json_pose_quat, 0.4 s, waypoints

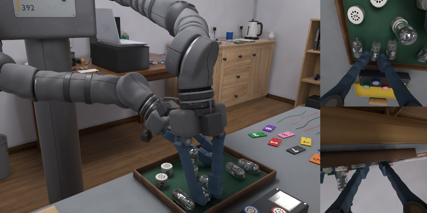R 619 282 26, 69 53 -50, -61 79 0, 24. L 735 193 26, 26 2 -97, -10 99 -1, 20. Camera 1081 -72 346, -85 41 -34, 43 90 1
{"right": {"position": [0.619, 0.282, 0.026], "rotation": [0.475, -0.280, 0.819, 0.160], "gripper": 0.024}, "left": {"position": [0.735, 0.193, 0.026], "rotation": [0.129, -0.051, 0.990, 0.004], "gripper": 0.020}}

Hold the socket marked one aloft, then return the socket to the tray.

{"right": {"position": [0.619, 0.281, 0.035], "rotation": [0.474, -0.279, 0.819, 0.161], "gripper": 0.000}, "left": {"position": [0.735, 0.193, 0.035], "rotation": [0.130, -0.052, 0.990, 0.004], "gripper": 0.000}}
